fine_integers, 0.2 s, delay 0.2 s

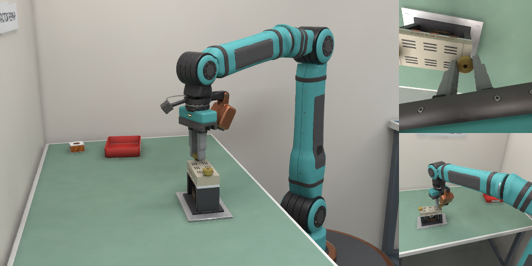R 491 342 984, 0 0 -100, 45 -89 0, 24. Camera 650 1530 1359, -13 -96 -26, -99 14 0
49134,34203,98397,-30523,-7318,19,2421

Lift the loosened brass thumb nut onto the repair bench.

49180,34136,98442,-31388,691,17,3521
